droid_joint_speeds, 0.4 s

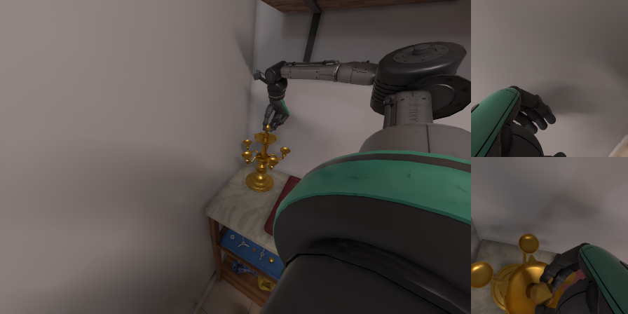R joints -8 113 -1 79 97 -80 92, 406 -615 320, 13 32 -94, -13 -93 -34, 23, tips 14 27 124, 25 66 126, 6 64 125, -10 43 56, -22 42 51. L joints -41 12 0 132 3 -54 6, 267 230 -13, -3 4 -100, -100 5 3, 39, tips 15 -20 124, 21 -74 125, 4 -74 126, -12 -75 122, -28 -76 109. Torso joints 377. Base. Head -46 34. Camera 70 -65 603, 57 -59 -57, -72 -70 1

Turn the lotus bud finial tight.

[-0.53, 0.31, 0.17, -0.26, 0.48, -0.33, 1.76, 0.91, 0.000, 0.000, 0.000, 0.000, 0.000, 0.000, 0.000, 0.000, 0.000, 0.000, 0.000, 0.000, 0.000, 0.000, 0.000, 0.00, 0.00, -0.01, 0.00, -0.01, 0.01, 0.00, 0.59, 0.000, 0.000, 0.000, 0.000, 0.000, 0.000, 0.000, 0.000, 0.000, 0.000, 0.000, 0.000, 0.000, 0.000, 0.000, 0.003, 0.000, 0.000, 0.000, 0.00, 0.00]
